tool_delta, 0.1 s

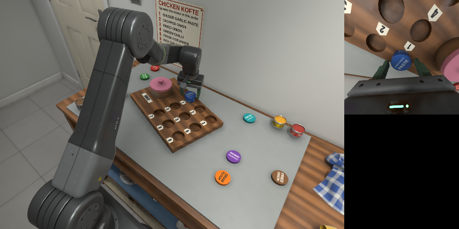R 90 627 753, 6 99 16, -94 0 33, 70. Base. Camera 701, 0 71 70, 100 0 0

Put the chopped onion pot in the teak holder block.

R495504470500500500500 B500500500
